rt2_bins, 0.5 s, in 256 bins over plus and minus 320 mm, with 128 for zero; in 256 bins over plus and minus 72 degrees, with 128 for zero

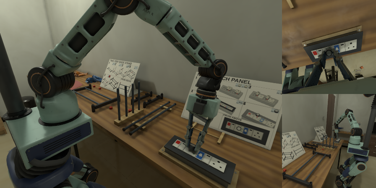R 323 -424 84, -21 0 -98, -1 -100 0, 24. Base. Camera -124 -544 445, 71 61 -36, 65 -76 1

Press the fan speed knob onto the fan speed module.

0 129 128 127 128 128 128 230 128 128 128
